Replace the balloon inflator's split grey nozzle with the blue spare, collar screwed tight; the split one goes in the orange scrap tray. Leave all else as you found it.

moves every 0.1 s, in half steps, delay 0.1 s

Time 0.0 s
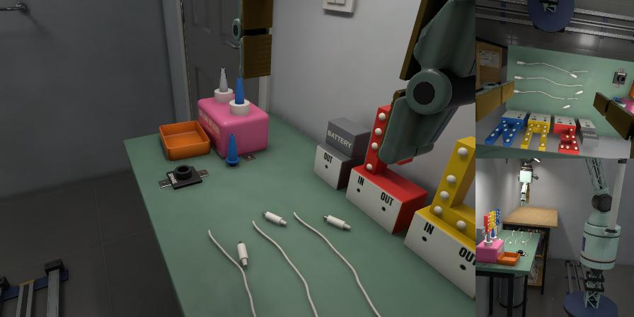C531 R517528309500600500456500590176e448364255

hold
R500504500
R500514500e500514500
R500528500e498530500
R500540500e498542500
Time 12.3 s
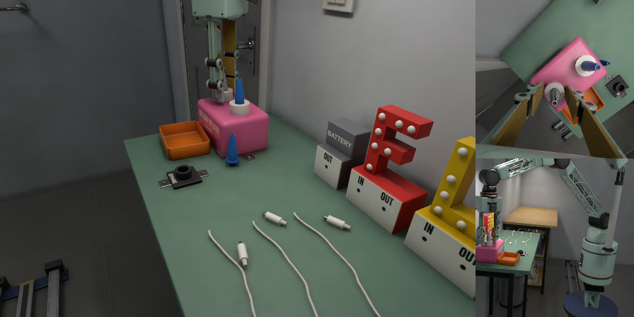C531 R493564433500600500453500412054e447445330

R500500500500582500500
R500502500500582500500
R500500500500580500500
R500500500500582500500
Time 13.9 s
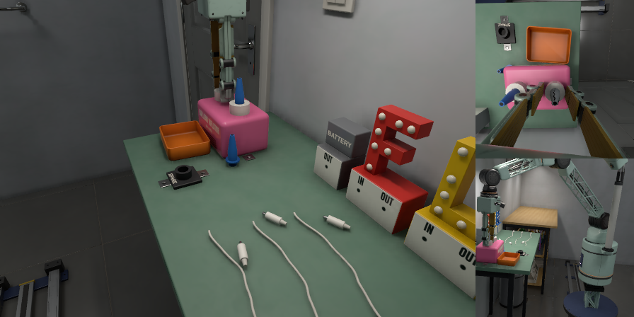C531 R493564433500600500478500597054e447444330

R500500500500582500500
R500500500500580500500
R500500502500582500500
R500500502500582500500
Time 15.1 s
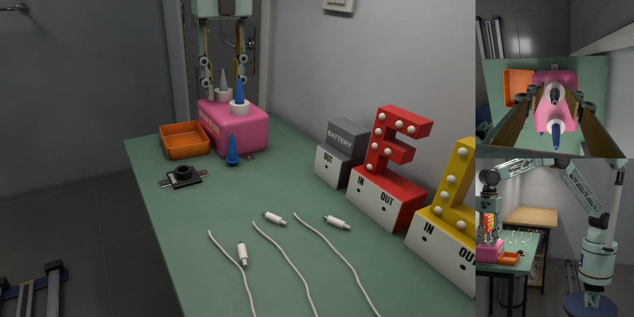C531 R493564433500600500596500528050e447445330

hold
hold
R500502500500496500500
R500502500500482500500
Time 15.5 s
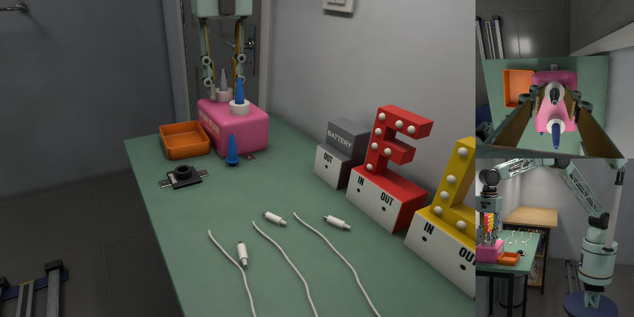C531 R493564433500600500596500528044e447444330

R500502500500464500500
R500502500500442500500
R500502500500426500500
R500502500500422500500
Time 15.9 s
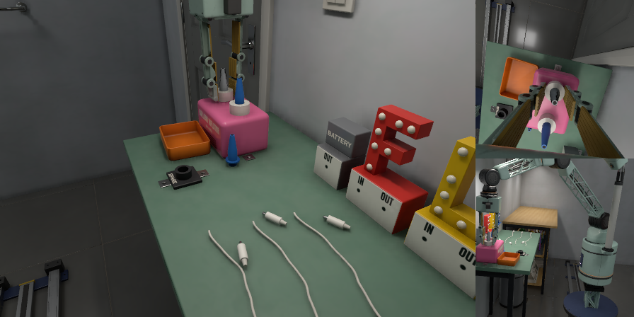C531 R493564433500600500578500563044e447444330

R500502500500420500500
R500502500500420500500
R500502500500420500500
R500502500500420500500
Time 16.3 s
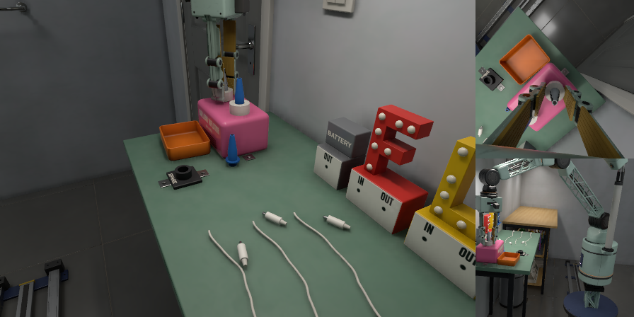C531 R493564433500600500537500593044e447445330

R500502500500420500500
R500502500500420500500
R500502500500420500500
R500502500500420500500
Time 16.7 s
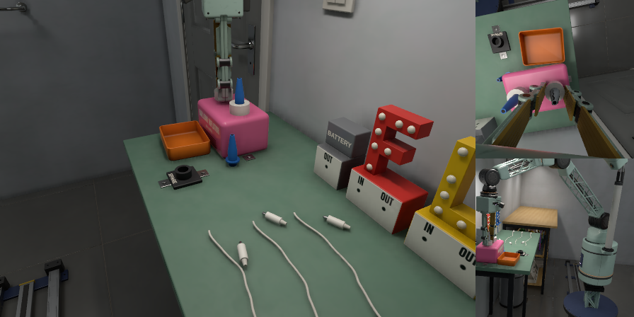C531 R493564433500600500479500598044e447445330

R500502500500420500500
R500502500500420500500
R500502500500418500500
R500502500500418500500
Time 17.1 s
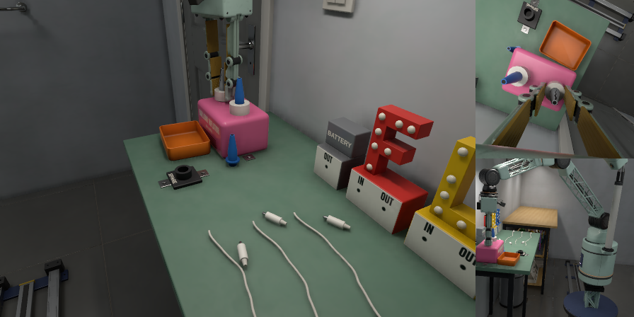C531 R493564433500600500428500570044e447445330

R500502500500420500500
R500502500500420500500
R500502500500420500500
R500502500500420500500
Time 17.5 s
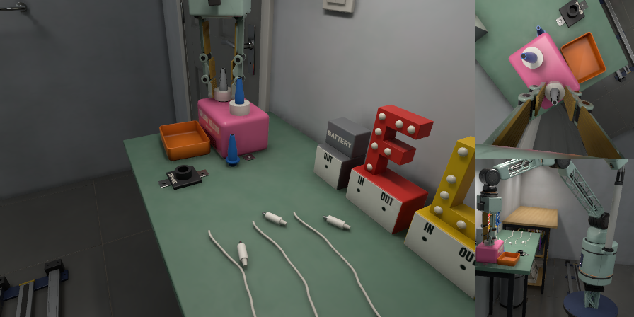C531 R493564433500600500402500517044e447444330

R500502500500420500500
R500502500500420500500
R500502500500420502500
R500502500500420502500
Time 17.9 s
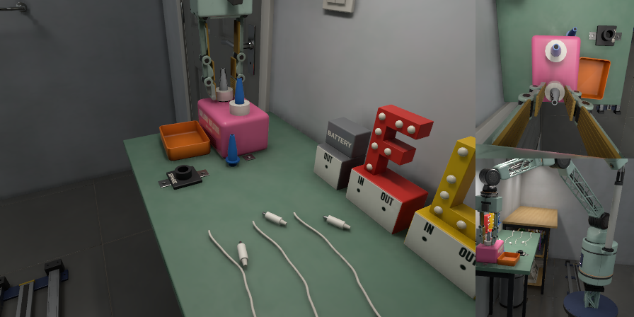C531 R493564433500600500409500460044e447444329

R500502500500420500500
R500502500500420500500
R500502500500420500500
R500502500500420500500
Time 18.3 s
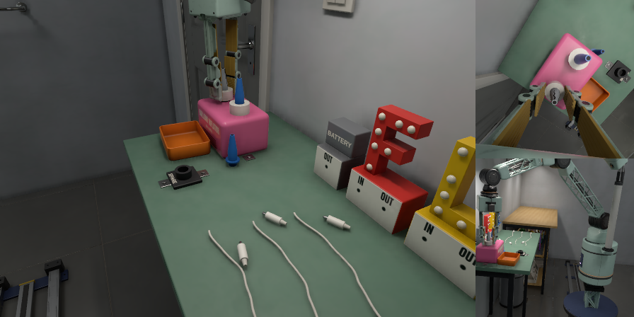C531 R493564433500600500447500415044e447444329

R500502500498420500500
R500502500498422500500
R500502500500422500500
R500502500500420500500
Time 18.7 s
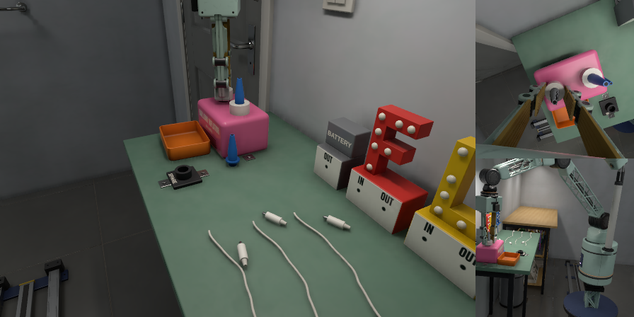C531 R492564433500600500503500400044e447444329

R500502500498426500500
R500502500498452500500
hold
hold
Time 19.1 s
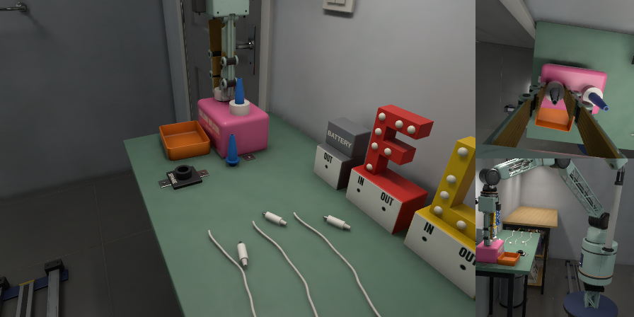C531 R493564433500600500544500410044e447444329

hold
R500502500500500500510
hold
hold
hold
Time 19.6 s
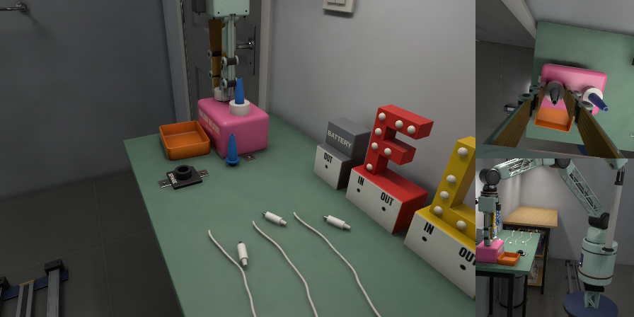C531 R493564433500600500545500411048e447444329

hold
hold
R500500500500510500500
R500500500500528500500
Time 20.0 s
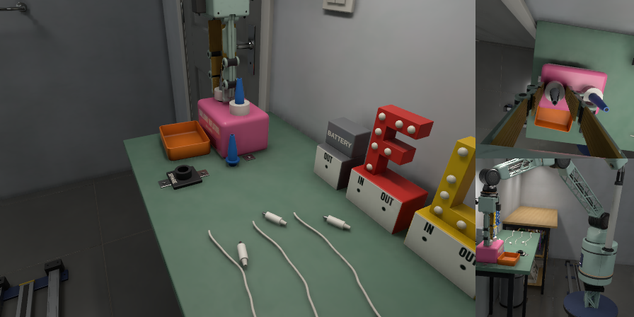C531 R492564433500600500544500410054e447444329

R500500500500550500500
R500500500500568500500
R500500500500578500500
R500500500500582500500
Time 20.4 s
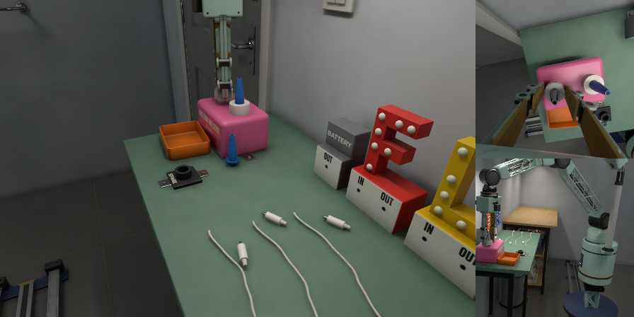C531 R493564433500600500505500400054e447444329

R500500500500582500500
R500500500500582500500
R500500500500582500500
R500500500500582500500
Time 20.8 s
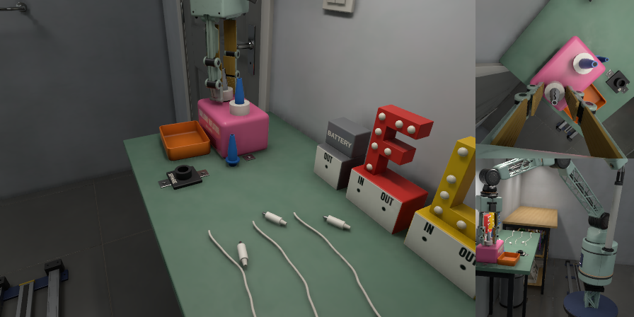C531 R493564433500600500447500415054e447444329

R500500500500582500500
R500500500500582500500
R500500500500582500500
R500500500500582500500
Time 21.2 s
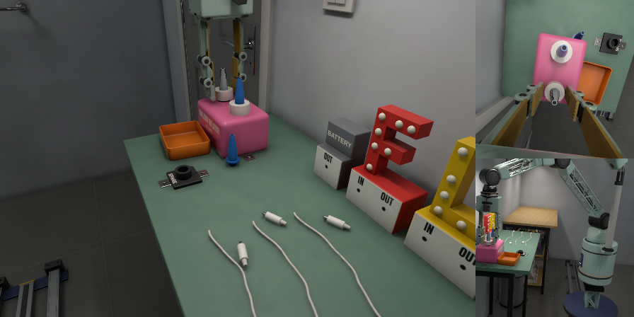C531 R493564433500600500408500461054e447444329

R500500500500582500500
R500500500500582500500
R500500500500580500500
R500500500500582500500
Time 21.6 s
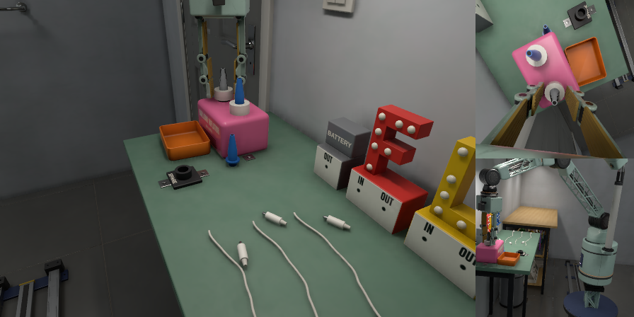C531 R493564433500600500402500521054e447444329

R500500500500582500500
R500500500500582500500
R500500500500580500500
R500500500500582500500
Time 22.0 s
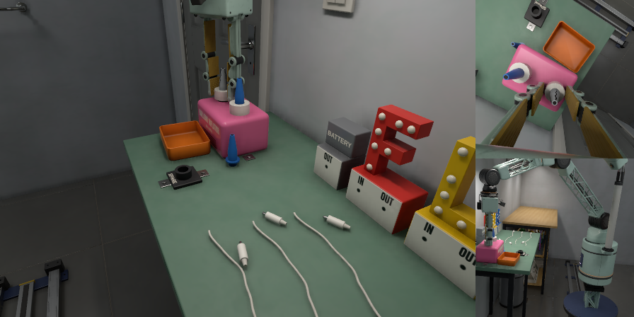C531 R493564433500600500432500573054e447444330

R500500500500582500500
R500500500502582500500
R500500500502582500500
R500498500500582500500
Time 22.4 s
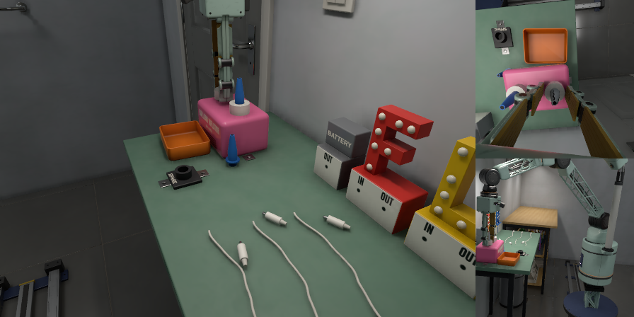C531 R493564433500600500493500600054e447444329

R500500500500582500500
R500502500500582500500
R500500500500582500500
R500500500500580500500
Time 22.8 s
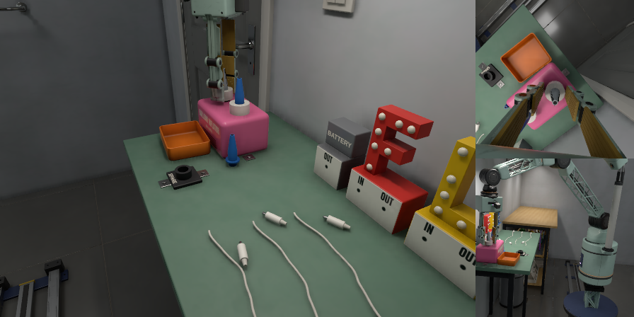C531 R493564433500600500545500589054e447444329

R500500500500580500500
R500500500500582500500
R500502500500574500500
R500500500500556500500
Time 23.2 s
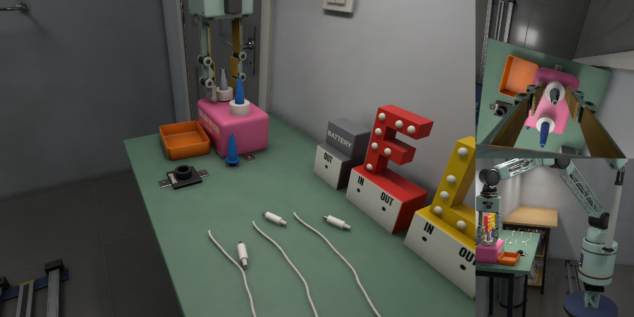C531 R493564433500600500588500548054e447444330

R500498500500536500482
hold
hold
hold
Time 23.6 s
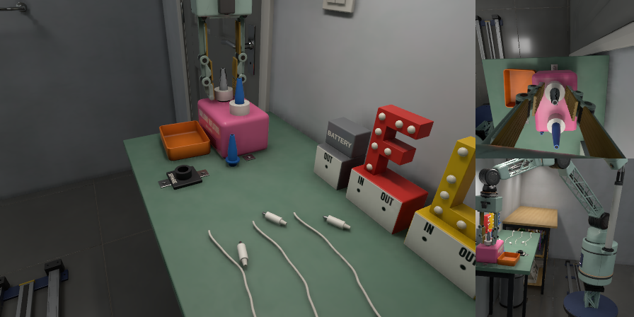C531 R493564433500600500596500528046e447445330

R500500500500500500500
hold
R500500500500490500500
R500500500500472500500
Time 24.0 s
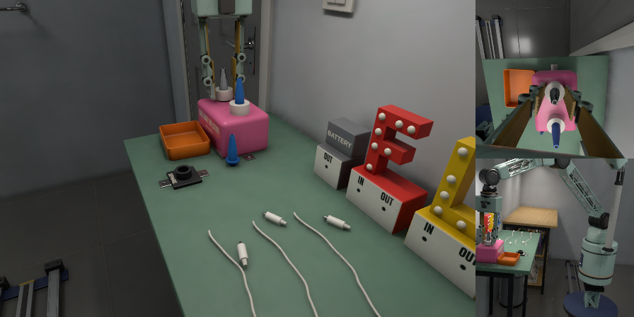C531 R493564433500600500596500528045e447444330

R500500500500452500500
R500500500500434500500
R500500500500424500500
R500500500500422500500
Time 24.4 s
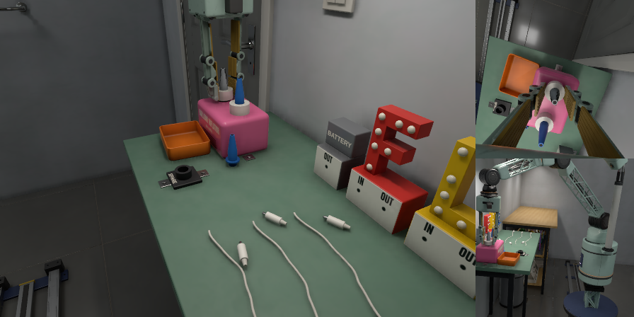C531 R493564433500600500578500563045e447444330

R500500500500420500500
R500500500500420500500
R500500500500420500500
R500500500500420500500
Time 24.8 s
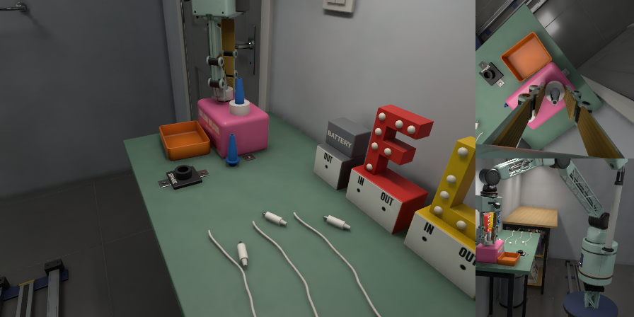C531 R493564433500600500530500596045e447444329

R500500500500420500500
R500500500500420500500
R498500500500422500500
R498500500500422500500
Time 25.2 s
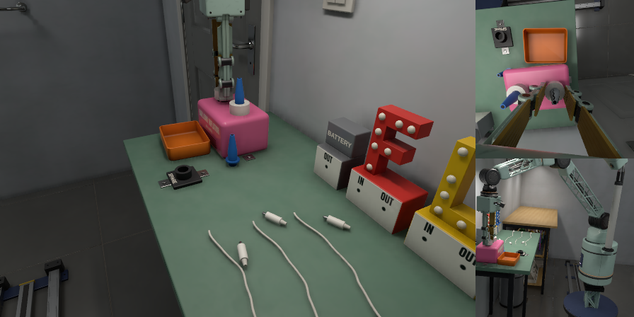C531 R493564433500600500471500596045e447444329

R500500500500420500500
R500500500500420500500
R500500500500420500500
R500500500500420500500
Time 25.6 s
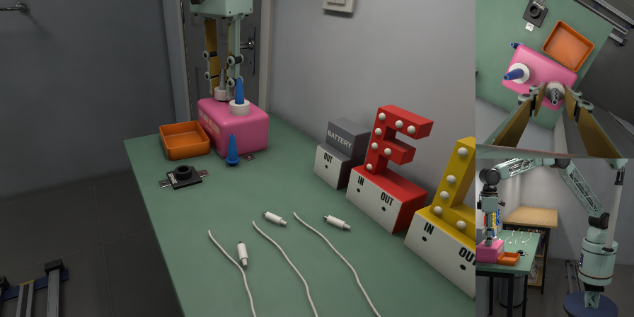C531 R493564433500600500423500563045e447444329

R500500500500420500500
R500500500500420500500
R500500500498422500500
R500500500498422500500
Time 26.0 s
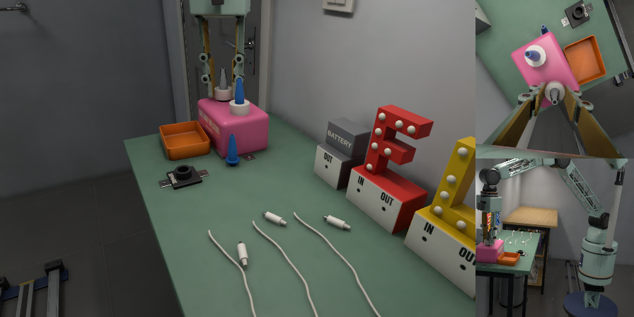C531 R493563433500600500400500510045e447444329

R500500500500420500500
R500500498500420500500
R500500500500420500500
R500500500500420500500
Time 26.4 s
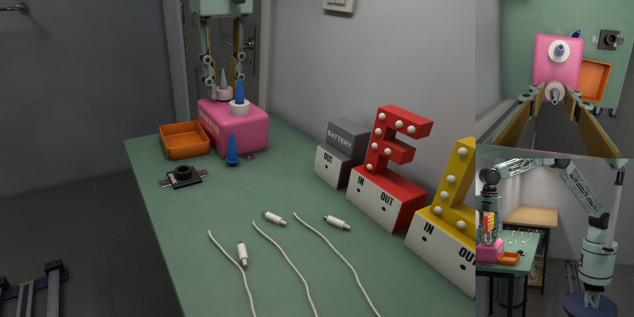C531 R493563433500600500412500453045e447444329

R500500500500420500500
R500500500500422500500
R500500500500422500500
R500500500500420500500
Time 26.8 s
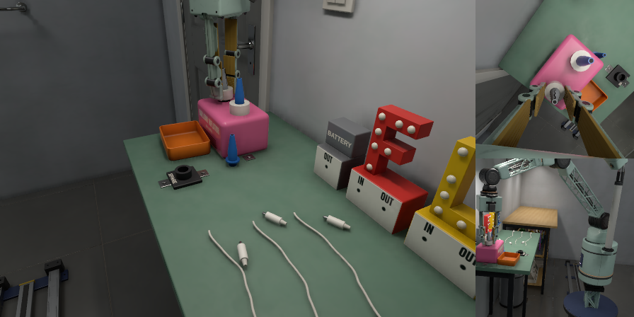C531 R492563433500600500453500412045e447444329

R500500500500420500500
R500500500500420500500
R500500500500420500500
R500500500500420500500
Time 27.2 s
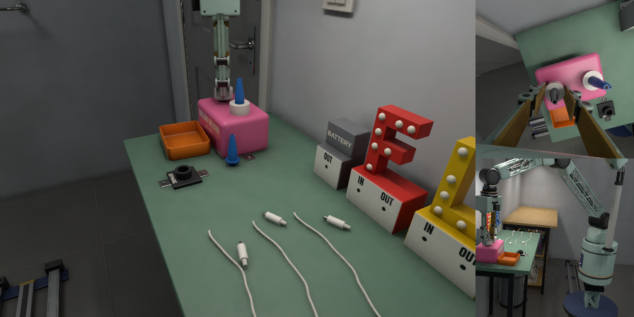C531 R492563433500600500510500401045e447444329

R500500500500438500500
R500500500500470500500
hold
hold
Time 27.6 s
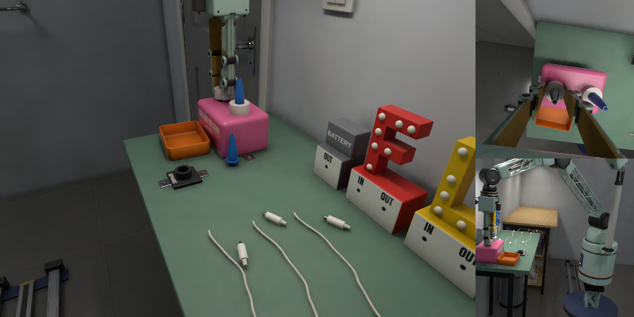C531 R492563433500600500544500410045e447444329

R500500500500500500510
R500500500500500500509
hold
hold
R500500500500502500500
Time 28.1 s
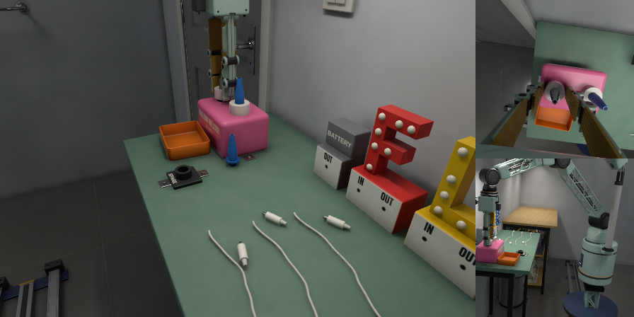C531 R492563433500600500544500410054e447444329

R500500500500518500500
R500500500500538500500
R500500500500560500500
R500500500500574500500
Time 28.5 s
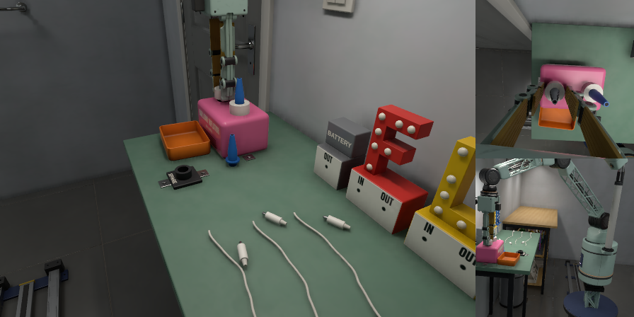C531 R492563433500600500532500405054e447444329

R500500500500580500500
R500500500500582500500
R500500500500584500500
R500500500500582500500
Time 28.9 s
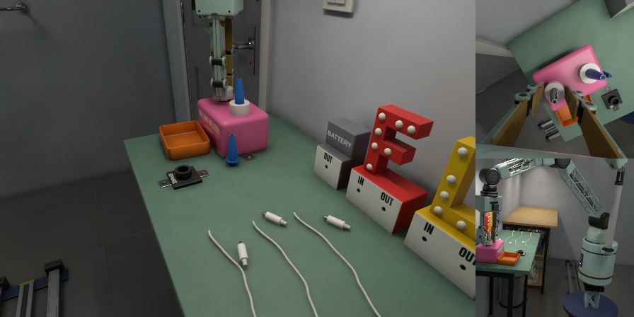C531 R492563433500600500475500403054e447444329

R500500500500582500500
R500500500500582500500
R500500500500582500500
R500500500500582500500
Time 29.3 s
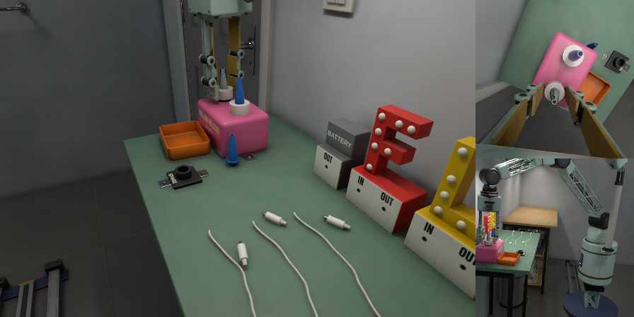C531 R492563433500600500419500441054e447444329

R500500500500582500500
R500500500500582500500
R500500500500582500500
R500500500500580500500
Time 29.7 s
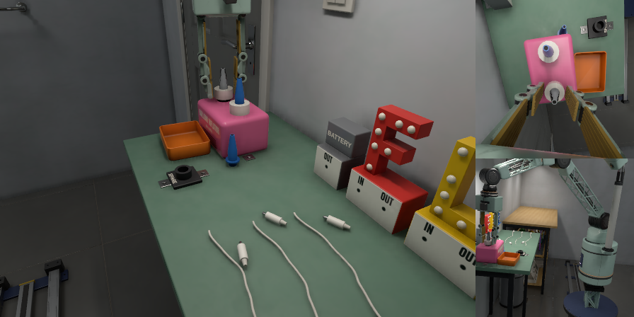C531 R492563433500600500400500491054e447444329

R500500500500582500500
R500500500500582500500
R500500500500582500500
R500500500500582500500
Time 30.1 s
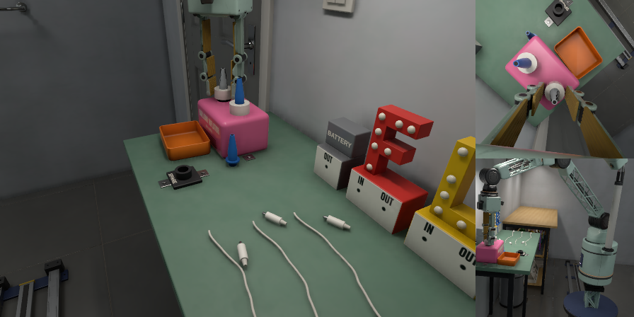C531 R492563433500600500413500549054e447444329

R500500500500580500500
R500500500500582500500
R500500500500582500500
R500500500500582500500
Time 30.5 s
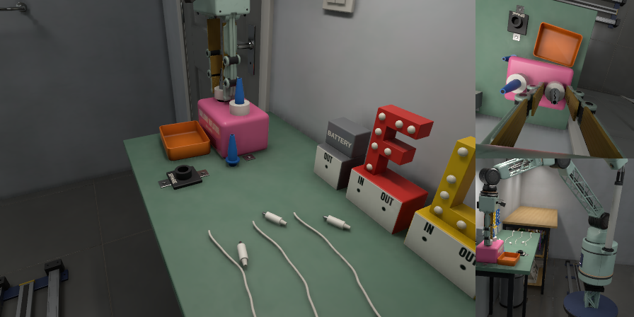C531 R492563433500600500457500590054e447444329

R500500500502582500500
R500500500502582500500
R500500500500582500500
R500502500500582500500
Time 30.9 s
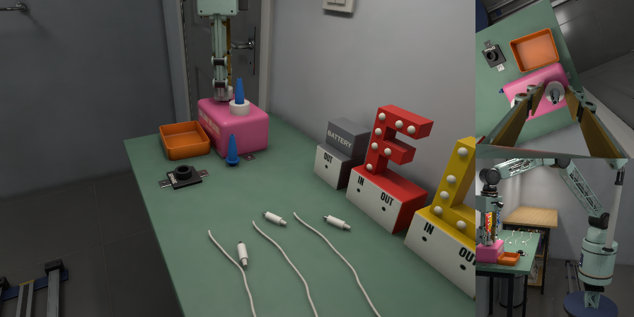C531 R492563433500600500516500599054e447444329

R500502500500582500500
R500498500500582500500
R500500500500582500500
R500500500500578500500
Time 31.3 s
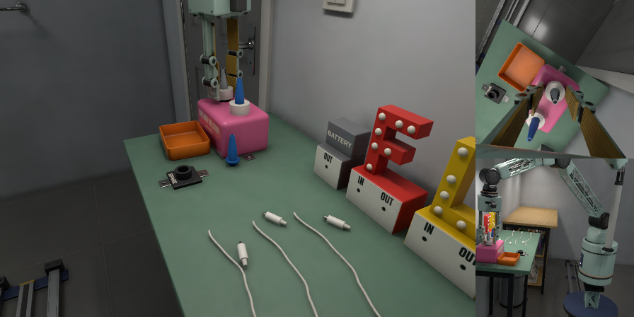C531 R493563433500600500570500572054e447444329

R500500500500564500500
R500500500500548500482
R500500500500526500500
hold
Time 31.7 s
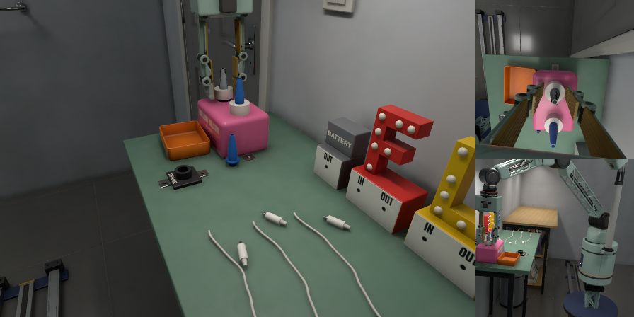C531 R492563433500600500595500531054e447444329

hold
hold
hold
R500500500500496500500
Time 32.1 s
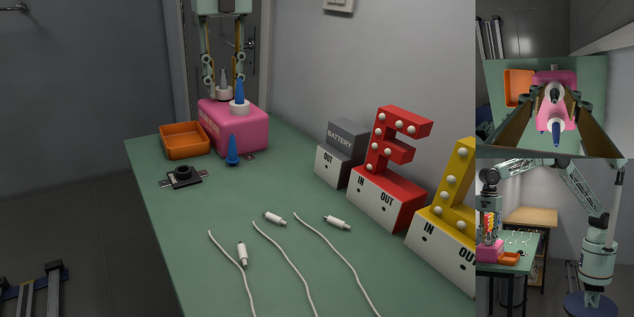C531 R493563433500600500596500528044e447444329

R500500500500482500500
R500500500500464500500
R500500500500442500500
R500500500500428500500
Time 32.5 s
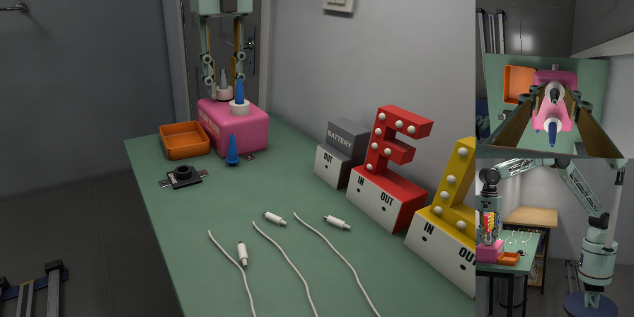C531 R493563433500600500589500545044e447444329

R500500500500422500500
R500500500500420500500
R500500500500420500500
R500500500500420500500
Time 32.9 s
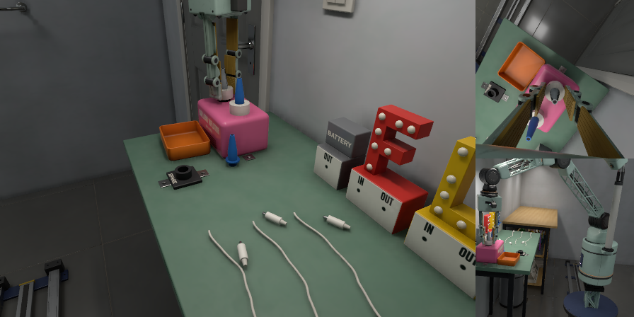C531 R493563433500600500556500583044e447444329

R500500500500420500500
R500500500500422500500
R500500500500422500500
R500500500500420500500
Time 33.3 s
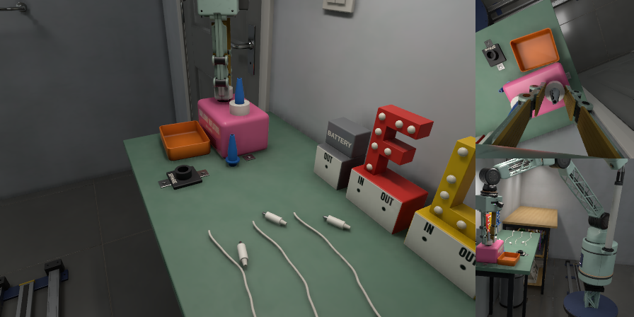C531 R493563433500600500500500600044e447444329

R500500500500420500500
R500500500500420500500
R500500500500420500500
R500500500500420500500
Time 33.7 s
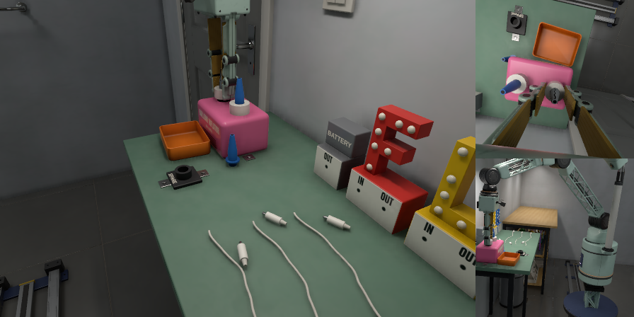C531 R493563433500600500445500583044e447444329

R500500500500422500500
R500500500500422500500
R500500500500420500500
R500500500500420500500
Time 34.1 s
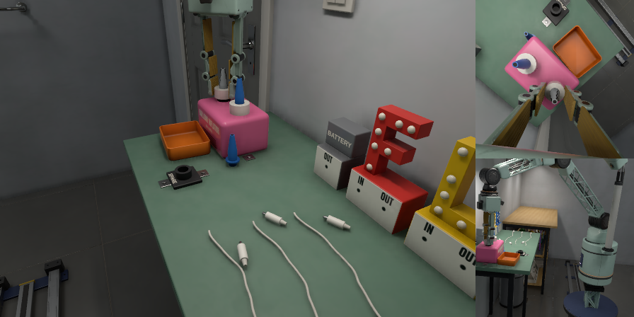C531 R493563433500600500408500539044e447444329

R500500500498420500500
R500500500498420500500
R500500500500420500500
R500500500500422500500
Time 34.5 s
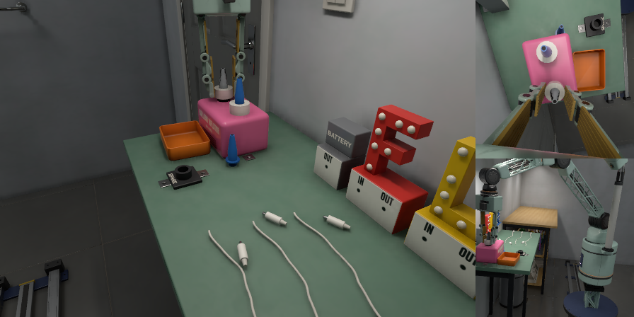C531 R493563433500600500402500480044e447444329

R500500500500422500500
R500500500500420500500
R500500500500420500500
R500500500500420500500
